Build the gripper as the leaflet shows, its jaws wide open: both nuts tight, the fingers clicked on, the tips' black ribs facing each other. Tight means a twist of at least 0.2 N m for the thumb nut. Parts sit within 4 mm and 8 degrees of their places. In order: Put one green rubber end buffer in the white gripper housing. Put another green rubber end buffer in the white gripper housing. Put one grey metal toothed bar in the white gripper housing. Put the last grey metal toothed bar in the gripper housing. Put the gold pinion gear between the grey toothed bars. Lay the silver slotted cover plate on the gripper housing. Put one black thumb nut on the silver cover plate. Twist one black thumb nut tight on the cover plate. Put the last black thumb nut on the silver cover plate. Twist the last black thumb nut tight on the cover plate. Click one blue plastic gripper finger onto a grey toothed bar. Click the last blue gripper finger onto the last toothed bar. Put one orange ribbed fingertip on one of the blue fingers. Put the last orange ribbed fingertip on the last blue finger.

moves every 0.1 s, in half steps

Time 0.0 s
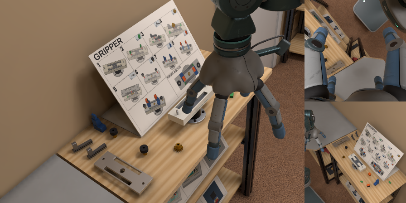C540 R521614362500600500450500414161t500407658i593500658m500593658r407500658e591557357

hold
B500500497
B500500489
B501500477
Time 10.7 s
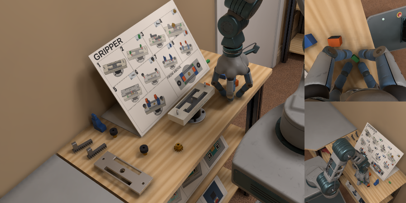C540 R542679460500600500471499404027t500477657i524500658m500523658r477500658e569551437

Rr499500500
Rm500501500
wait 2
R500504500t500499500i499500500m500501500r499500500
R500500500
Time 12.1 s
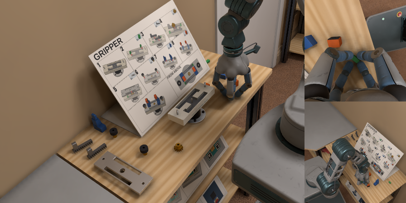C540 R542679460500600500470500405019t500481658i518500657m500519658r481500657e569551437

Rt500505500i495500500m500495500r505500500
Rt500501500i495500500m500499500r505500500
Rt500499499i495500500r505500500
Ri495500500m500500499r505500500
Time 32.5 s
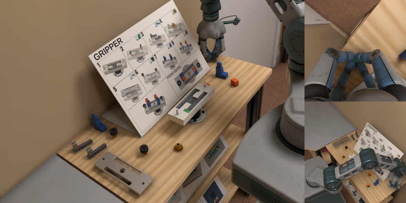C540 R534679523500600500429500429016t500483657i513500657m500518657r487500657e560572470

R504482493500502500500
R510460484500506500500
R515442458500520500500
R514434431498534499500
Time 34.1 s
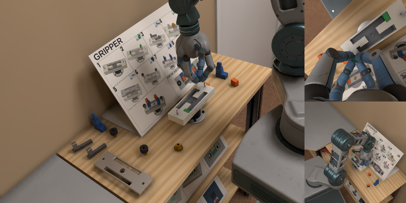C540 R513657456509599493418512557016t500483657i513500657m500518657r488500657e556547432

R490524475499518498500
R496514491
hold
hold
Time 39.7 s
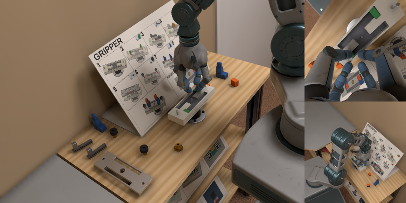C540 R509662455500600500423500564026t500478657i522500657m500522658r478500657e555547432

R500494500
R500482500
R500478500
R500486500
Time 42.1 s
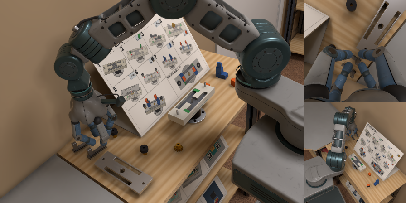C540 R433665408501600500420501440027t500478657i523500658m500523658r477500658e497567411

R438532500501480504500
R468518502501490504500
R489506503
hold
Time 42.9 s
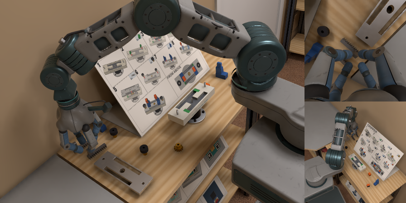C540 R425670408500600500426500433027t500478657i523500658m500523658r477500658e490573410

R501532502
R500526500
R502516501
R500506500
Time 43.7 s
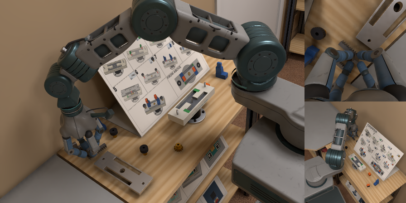C540 R425676408500600500426500433019t500481658i518500658m500519658r482500658e488576410

Rt500506500i494500500m500494500r506500500
Rt500506500i494500500m500494500r506500500
Rt500505500i495500500m500494500r505500500
Rt500501499i494500499m500499499r506500499
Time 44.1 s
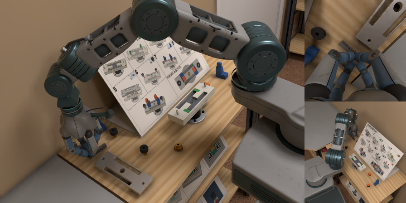C540 R425675408500600500426500433011t500485658i513500658m500515659r487500658e488576410

Rt500504498i495500498m500495497r504500498
Rt500508496i490500495m500489494r509500495
Rt500511494i485500491m500483491r514500491
Rt500511494i484500490m500483491r516500491
Rr515500491
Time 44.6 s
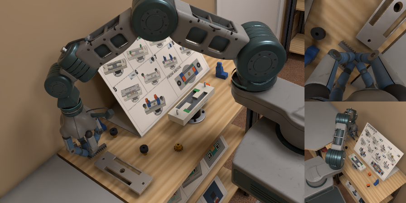C540 R425676408500600500426500433009t500486657i512500658m500514658r488500657e488576410

Ri485500491
hold
hold
R508482500
R521462499
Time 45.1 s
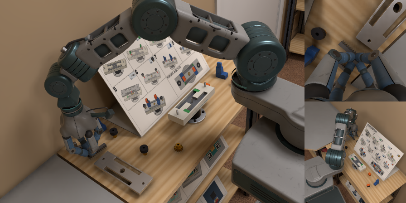C540 R425675408500600500426500433009t500486657i512500657m500514658r488500657e489575410

R547446502
R573440507500498500500
R593440514
R604446521501496498500
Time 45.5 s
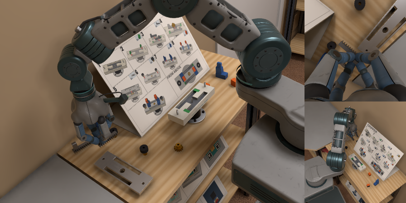C540 R436664409499600500426499432009t500486657i512500657m500514658r488500657e503563412

R610456531
R610464539499496498500
R610474547497494497500
R610482554497492495500e592474535
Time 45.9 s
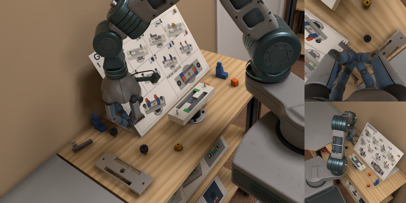C540 R461655417499600500429499430009t500486657i512500657m500514658r488500657e523552418

R606490559493492488500e575486538
R605496563487492480500
R597504563483492477500
R591510561485492479500
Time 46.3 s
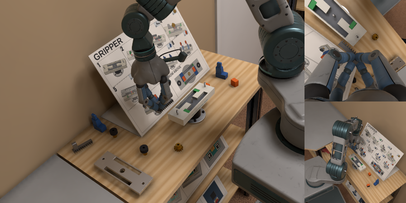C540 R483654429510599492433501426009t500486657i512500657m500514658r488500657e537550426

R575514553490494485500
R552514538494496492500
R526512519
R509508506
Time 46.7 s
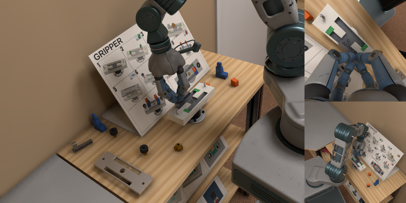C540 R495657437516598487435501424009t500486657i512500657m500514658r488500657e541550431

R502504501
hold
hold
hold
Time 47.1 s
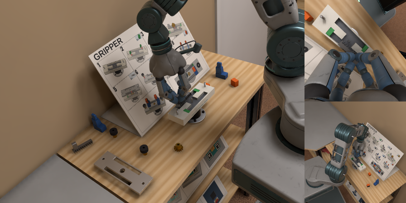C540 R496658437517598487435501424009t500486657i512500657m500514658r488500657e540550431

R498504499499498498500
R498508499495496495500
R498508499497498495500
hold
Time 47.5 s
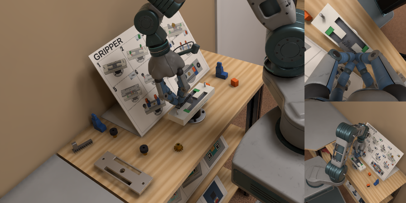C540 R495659437520597486437502423009t500486657i512500657m500514658r488500657e538551431

R500502500
R498500501
R497500503
R497500503
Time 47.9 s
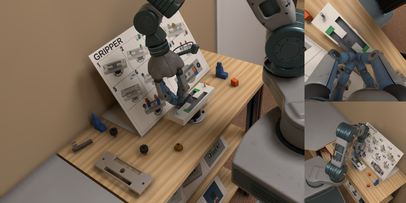C540 R495659437519597486436502423009t500486657i512500657m500514658r488500657e537552432

R500500500506500508500
R505500495514500518500
R510502492519500524500
R508504494519500522500
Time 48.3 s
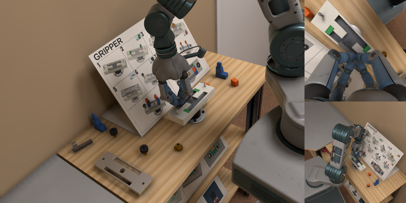C540 R496660437507600496436501423009t500486657i512500657m500514658r488500657e544549428

R503502497511500513500
hold
hold
hold
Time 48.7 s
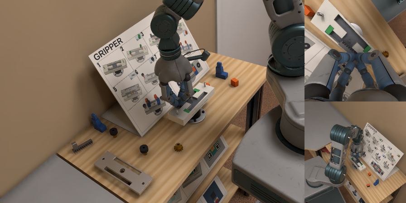C540 R496660436503600499436501423009t500486657i512500657m500514658r488500657e547548427

R502504501
R502506499
R501506498
R499504498
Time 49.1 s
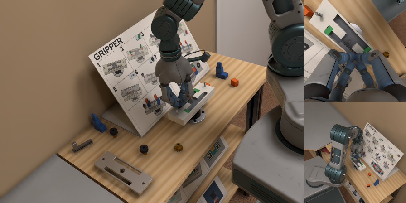C540 R496661436503600499436501423009t500486657i512500657m500514658r488500657e547548427

R499502498
R499500498
Rt500510496m500483491
R499500498
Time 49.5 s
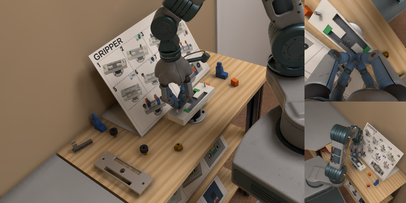C540 R496661436503600499436501423009t500486658i512500657m500514658r488500657e546548427

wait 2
Rt500507496i488500493m500487493r511500494
Rt500503499i496500498m500496498r504500498
Rt500499500i501500500m500501500r499500500
Rt500497500i503500500m500503500r497500500
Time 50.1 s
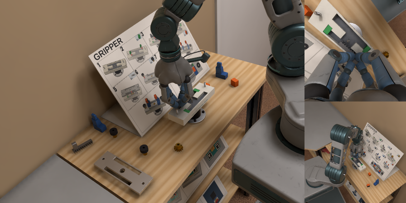C540 R496661436504600499436501423011t500485658i513500658m500515658r487500657e546548427

Rt500495500i505500500m500505500r495500500
R500502500t500493499i508500499m500507499r491500499
Ri506500500m500505500r493500500
Rt500498499r496500500
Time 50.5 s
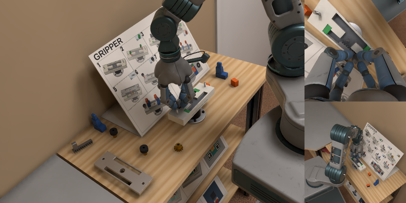C540 R496661436503600499436501423023t500478657i520500657m500521657r480500657e546548427

hold
Rt500501500
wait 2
R501484498
R499470496
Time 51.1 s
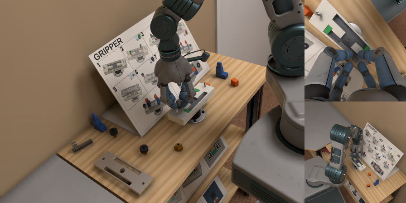C540 R496659436503600499436501423024t500479657i521500658m500521658r479500657e547548426

R493466488
R487472480502500501500
R479478472501500502500
R469482467501502504500r499500500
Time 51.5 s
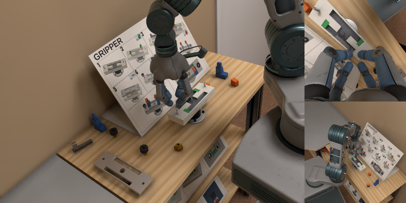C540 R492654431502600500436501423024t500479657i521500658m500521658r479500657e549546424

R452486461
R431492455501504502500
R406500450501506502500
R389506450499508502500t500499500i501500500m500501500
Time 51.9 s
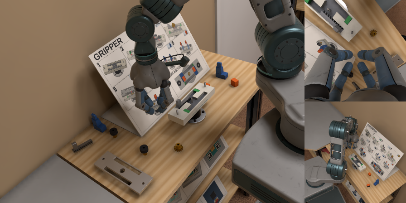C540 R476652421500600500433500425024t500479657i521500658m500521658r478500657e539548421

R379514458499508502500
R374522467499510502500i501500500
R374526475499512502500e391552482
R373530481503512503500i501500500m500501500r499500500e396560479
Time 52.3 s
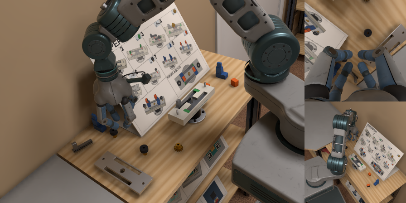C540 R450657415501600500428500431026t500478657i522500658m500522658r478500657e516556417

R375532488510512511500
R376536490514514518500
R379536497519516524500
R384538502519516524500
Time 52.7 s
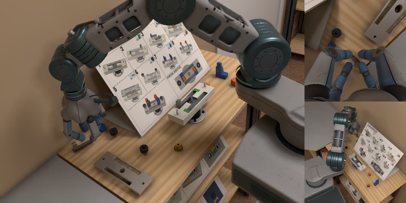C540 R424664414490599510421499439026t500478657i523500658m500523658r477500657e497568410

R405534506514512518500
R431526509507510512500
R464514509
R488504505
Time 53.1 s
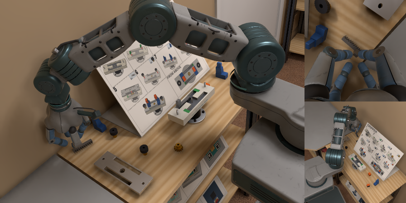C540 R412669415485598515418496443026t500478657i523500658m500523658r478500657e487576406

R499500502501500502500
hold
hold
R500514500
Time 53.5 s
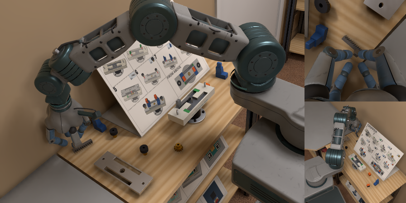C540 R412669415484597516418496444026t500478657i523500658m500523658r478500657e487576406

R502528501500498500500
R502532501
R502526501
R502514501
